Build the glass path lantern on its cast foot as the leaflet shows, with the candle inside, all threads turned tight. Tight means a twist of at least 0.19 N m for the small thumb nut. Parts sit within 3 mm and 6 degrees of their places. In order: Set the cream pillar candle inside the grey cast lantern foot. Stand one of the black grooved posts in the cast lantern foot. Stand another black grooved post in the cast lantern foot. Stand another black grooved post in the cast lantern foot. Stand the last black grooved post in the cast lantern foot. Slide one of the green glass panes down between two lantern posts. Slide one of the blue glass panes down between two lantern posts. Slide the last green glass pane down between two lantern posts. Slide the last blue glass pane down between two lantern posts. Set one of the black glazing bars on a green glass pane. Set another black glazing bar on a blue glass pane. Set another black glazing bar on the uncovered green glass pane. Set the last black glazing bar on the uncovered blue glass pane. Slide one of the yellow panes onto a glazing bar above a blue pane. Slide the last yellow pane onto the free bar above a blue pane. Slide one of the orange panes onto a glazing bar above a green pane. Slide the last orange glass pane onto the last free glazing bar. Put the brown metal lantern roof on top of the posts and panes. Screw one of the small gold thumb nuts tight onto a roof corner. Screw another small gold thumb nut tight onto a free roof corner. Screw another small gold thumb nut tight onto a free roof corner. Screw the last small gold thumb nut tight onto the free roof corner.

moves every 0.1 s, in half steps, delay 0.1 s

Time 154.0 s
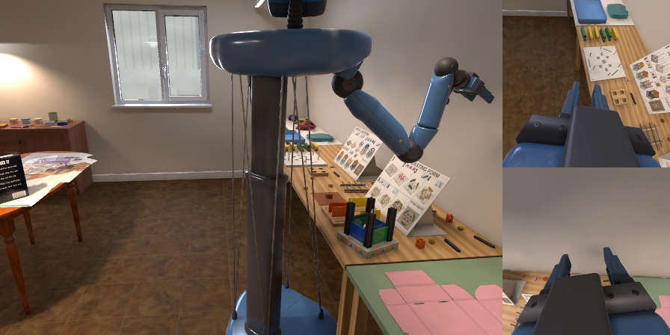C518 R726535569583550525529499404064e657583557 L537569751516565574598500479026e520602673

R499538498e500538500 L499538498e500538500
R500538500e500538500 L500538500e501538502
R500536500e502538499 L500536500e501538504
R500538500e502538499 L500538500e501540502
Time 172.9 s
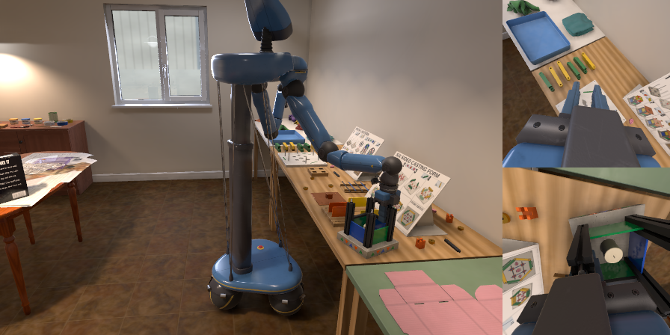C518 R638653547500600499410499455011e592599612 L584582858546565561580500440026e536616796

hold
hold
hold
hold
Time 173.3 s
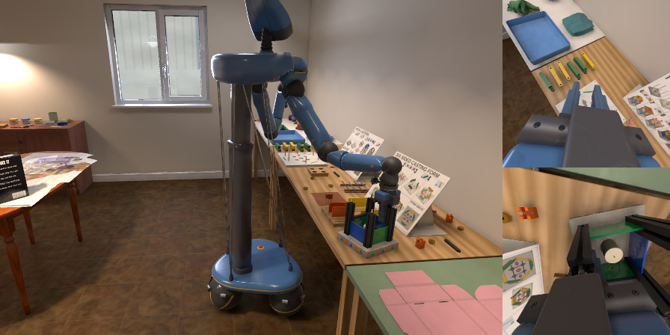C518 R638653547500600499410500455022e592599612 L584582858546565561580500440026e536616796

hold
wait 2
R497492503
R497470503
R500434500
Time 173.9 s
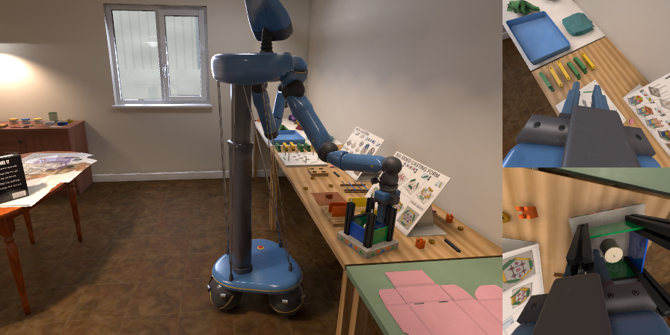C518 R637653547500600500410500455026e591599613 L584582858546565561580500440026e536616796

R500410500
R500410500497500497500
R501424502493500495500
R503444510488502492500
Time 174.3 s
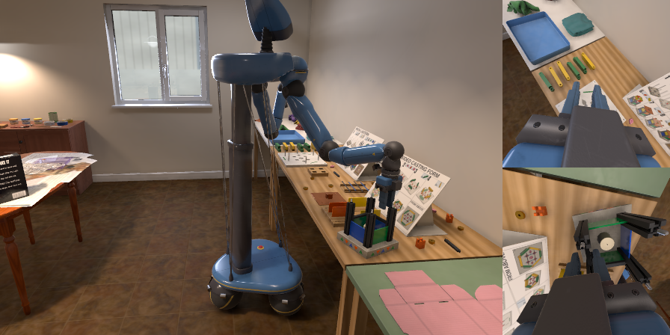C518 R637636547501600499410500455026e592598611 L584582858546565561580500440026e537616796

R506464523483504486500
R506480555480504483500
R506490583479504481506
R507498606485504481500
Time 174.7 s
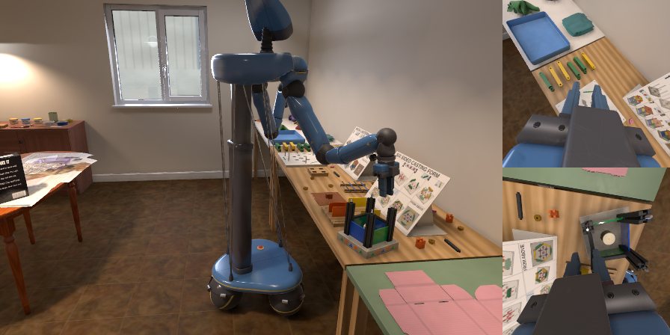C518 R639627553511598486410504457026e589605619 L584582858546565561580500440026e537616796

R507506616492504484500
R507514619497504487500
R506518620501504489500
R506520620505504491500
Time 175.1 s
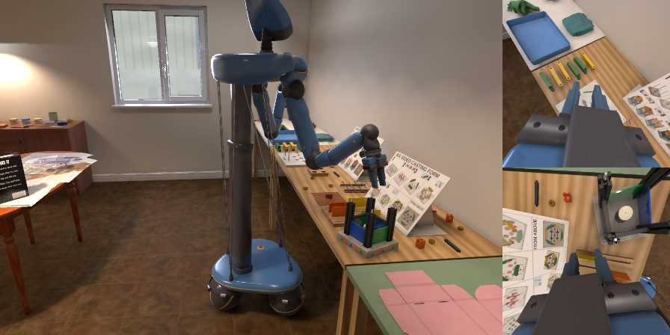C518 R640627578522595477409512459032e581617638 L584582858546565561580500440026e537616796

R506522620508502494500
R504522621509502495500
R503520622511502494500
R504520624512502495500
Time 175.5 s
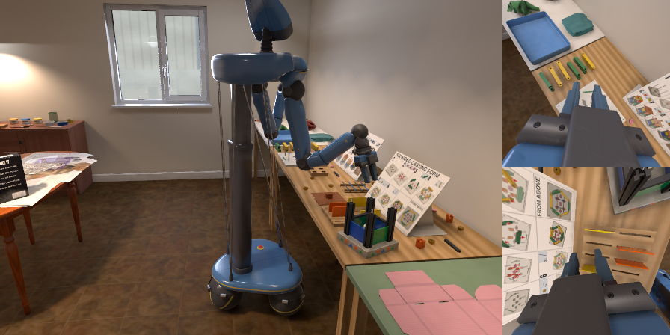C518 R641632605527594480409518462032e572623653 L584582858546565561580500440026e537616796

R505522623514502499500
R505522623516502500500
R503522622516504500500
R503522622515504503500
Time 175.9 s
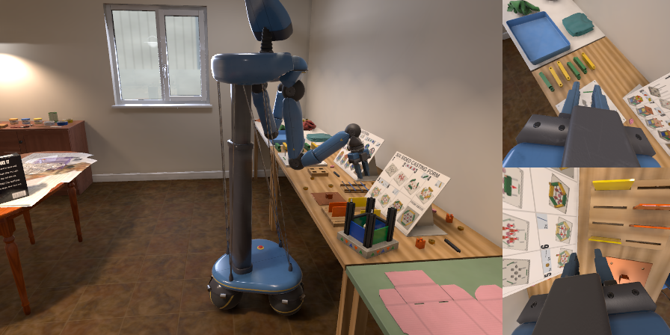C518 R642636632529595488409524466032e563625661 L584582858546565561580500440026e537616796

R503520622515502503500
R503522622515502506500
R504522624514502507500
R504520624514502507500
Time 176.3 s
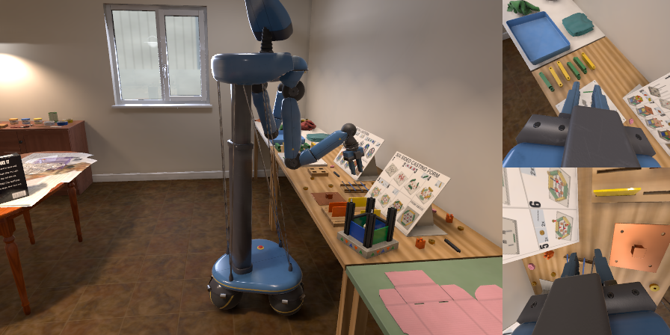C518 R643640659527596497408525471032e559625664 L584582858546565561580500440026e537616796

R503520622512504508500
R503520622510504510500
R501522624509504511500
R501522624506504511500
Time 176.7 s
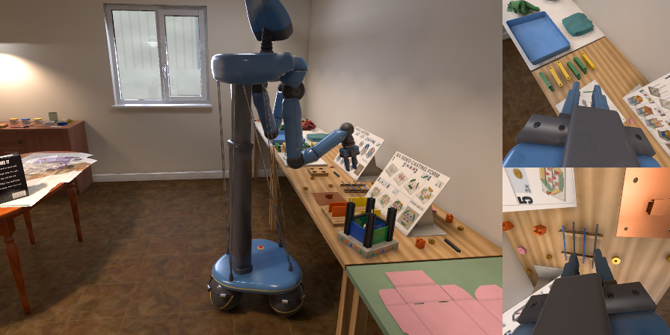C518 R643644683522598504406522475032e563625667 L584582858546565561580500440026e537616796

R501520621505504512500
R501520621501504514500
R500520619499504514500
R500522619496504514500
